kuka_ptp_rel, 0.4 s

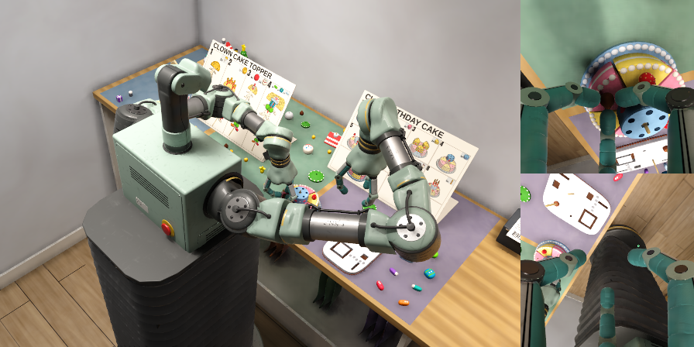R joints 130 68 -98 124 -110 133 8, 331 -330 1111, 0 0 -100, -100 -5 0, 53, tips 0 -35 147, 30 17 147, -30 18 146. L joints 72 13 -88 113 -149 109 78, 402 -41 829, 11 -12 -99, 96 26 8, 18, tips 0 18 132, 15 -8 132, -15 -8 132. Torso joints 332. Base. Camera -523 -760 2018, 54 49 -68, 70 -71 4

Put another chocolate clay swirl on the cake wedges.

R: GRIP(53.1)
L: PTP_REL {A1 0.53, A2 -0.12, A3 0.31, A4 0.14, A5 0.43, A6 0.41, A7 -0.03}
L: GRIP(22.2)
L: SET_index({index_x 1.4, index_y -1.3, index_z 0.2})
L: SET_middle({middle_x -0.9, middle_y -1.0, middle_z 0.1})
